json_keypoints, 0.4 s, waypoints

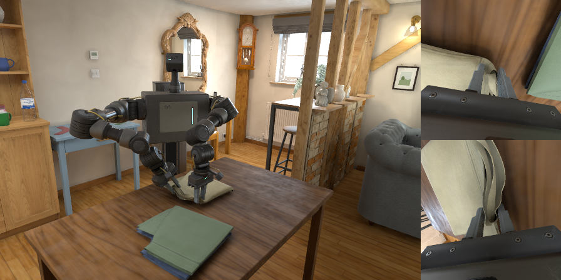R 453 -103 38, -11 54 -83, 39 -75 -54, 26. L 581 -30 39, -7 -1 -100, 47 -88 -2, 26. Base. Camera 1591 -395 612, -89 36 -28, 36 93 3
{"right": {"points": [466.2, -168.0, 137.6, 443.9, -85.7, 50.0, 462.1, -120.4, 25.1]}, "left": {"points": [589.6, -28.6, 159.1, 591.8, -50.4, 38.9, 570.4, -9.8, 39.9]}, "base": [0.0, 0.0, 0.000]}

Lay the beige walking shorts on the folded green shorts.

{"right": {"points": [478.8, -191.5, 146.4, 458.6, -113.1, 54.9, 477.4, -148.8, 31.9]}, "left": {"points": [596.9, -41.5, 163.4, 606.7, -77.8, 46.8, 584.0, -34.7, 41.8]}}
